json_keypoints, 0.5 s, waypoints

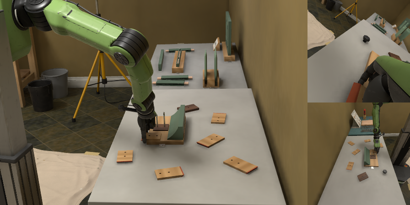R 255 -428 26, 0 0 -100, 98 17 0, 37, tips 15 11 125, 16 82 126, 6 43 74, -10 40 66. Base. Camera -1196 -916 771, 89 27 -37, 27 -96 -5
{"arm": {"points": [254.7, -428.3, 146.0, 226.8, -432.8, 26.0, 283.0, -423.0, 26.1], "thumb": [15.1, 10.8, 124.7], "index": [15.5, 82.4, 125.8], "middle": [6.2, 43.3, 74.1], "ring": [-10.1, 40.2, 66.1]}, "base": [0.0, 0.0, 0.000]}

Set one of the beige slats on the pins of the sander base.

{"arm": {"points": [255.0, -428.3, 145.9, 236.0, -431.1, 25.8, 273.9, -424.5, 25.9], "thumb": [15.8, 22.6, 123.4], "index": [16.1, 70.6, 124.5], "middle": [6.2, 43.4, 69.5], "ring": [-10.2, 40.2, 61.5]}, "base": [-0.1, 0.0, 0.000]}
